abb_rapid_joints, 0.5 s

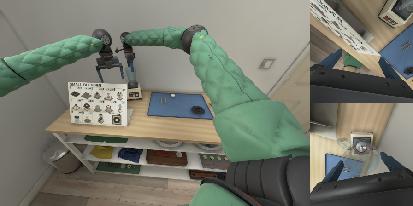R joints 111 24 -117 59 -65 85 120, 1020 -223 291, 0 1 -100, 100 -2 0, 110. L joints 95 20 -79 90 -86 103 -109, 798 -56 320, 0 0 -100, 0 -100 0, 110. Torso joints 704. Base. Camera 147 -38 596, 71 -34 -62, -42 -91 0
T_ROB_R: MoveAbsJ [110.7,24.3,-116.7,58.7,-64.8,84.6,120.2], vmax, fine, tool0;
T_ROB_R: g_MoveTo 110.0;
T_ROB_L: MoveAbsJ [94.8,19.9,-78.9,90.0,-85.9,102.6,-109.1], vmax, fine, tool0;
T_ROB_L: g_MoveTo 110.0;
Set_torso [704.3];
Set_base [0.0,0.0,0.0];

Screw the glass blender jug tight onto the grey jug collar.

T_ROB_R: MoveAbsJ [108.3,25.3,-111.2,58.8,-69.4,87.0,57.2], vmax, fine, tool0;
